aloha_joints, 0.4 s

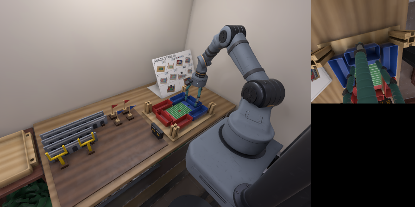R joints 73 -49 57 91 -9 37 26, 487 -314 65, 0 1 -100, -86 -51 0, 89. Torso joints 915. Base. Camera -6 460 719, 59 -51 -63, -61 -79 6
[1.266, -0.855, 0.994, 1.591, -0.155, 0.646, 0.450, 0.69, 0.915, 0.000, 0.000, 0.000]

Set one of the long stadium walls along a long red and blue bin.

[1.162, -0.896, 0.846, 1.626, -0.198, 0.785, 0.408, 0.69, 0.915, 0.000, 0.000, 0.000]
